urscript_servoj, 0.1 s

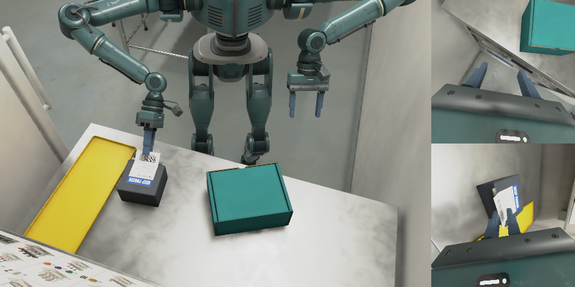R joints 101 58 -125 122 -155 64 12, 518 -282 101, 75 -16 -64, 62 -14 77, 17. L joints 125 50 -123 127 -105 65 78, 457 195 192, 49 -1 -87, -1 -100 0, 66. Torso joints 444. Base. Camera 1169 -76 1005, -60 0 -80, 2 100 -1
servoj([1.7622, 1.0198, -2.1796, 2.1353, -2.7088, 1.1225, 0.2105]) # right
rq_move(217) # right
servoj([2.1882, 0.8803, -2.1502, 2.2143, -1.8321, 1.1286, 1.3700]) # left
rq_move(103) # left
set_torso([0.444])
set_base([0.000, 0.000, 0.0000])

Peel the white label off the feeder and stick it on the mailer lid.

servoj([1.7588, 1.0175, -2.1802, 2.1319, -2.7107, 1.1209, 0.2110]) # right
rq_move(225) # right
servoj([2.1891, 0.8808, -2.1500, 2.2153, -1.8319, 1.1292, 1.3704]) # left
set_base([0.000, 0.000, -0.0001])
